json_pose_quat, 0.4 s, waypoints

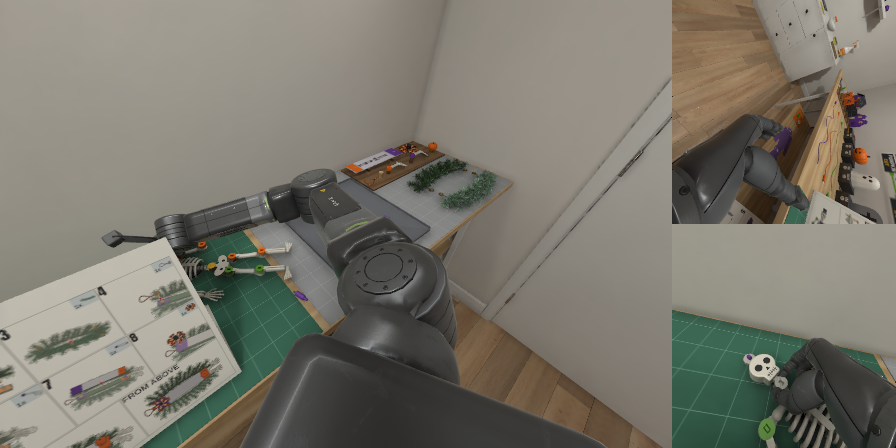R 606 -307 20, 27 31 -91, 76 -65 1, 7, tips 15 30 124, 16 59 126, 6 45 62, -10 43 56, -22 42 51. L 404 609 102, 100 0 -6, 3 -82 57, 96, tips 15 12 123, 21 -106 124, 4 -106 125, -13 -107 122, -28 -104 102. Base. Head -69 41. Camera 32 -78 555, 25 -70 -66, -93 -36 2
{"right": {"position": [0.606, -0.307, 0.020], "rotation": [0.085, -0.887, -0.412, -0.191], "gripper": 0.007, "thumb": [0.015, 0.030, 0.124], "index": [0.016, 0.059, 0.126], "middle": [0.006, 0.045, 0.062], "ring": [-0.010, 0.043, 0.056], "little": [-0.022, 0.042, 0.051]}, "left": {"position": [0.404, 0.609, 0.102], "rotation": [0.204, 0.694, 0.217, 0.656], "gripper": 0.096, "thumb": [0.015, 0.012, 0.123], "index": [0.021, -0.106, 0.124], "middle": [0.004, -0.106, 0.125], "ring": [-0.013, -0.107, 0.122], "little": [-0.028, -0.104, 0.102]}, "base": [0.000, 0.000, 0.000], "head": [-1.208, 0.718]}

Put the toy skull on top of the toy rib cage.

{"right": {"position": [0.606, -0.307, 0.016], "gripper": 0.000, "thumb": [0.017, 0.050, 0.118], "index": [0.020, 0.039, 0.117], "ring": [-0.010, 0.043, 0.055], "little": [-0.021, 0.040, 0.052]}, "left": {"position": [0.404, 0.608, 0.103], "rotation": [0.204, 0.697, 0.212, 0.654]}, "base": [0.000, 0.000, -0.001]}
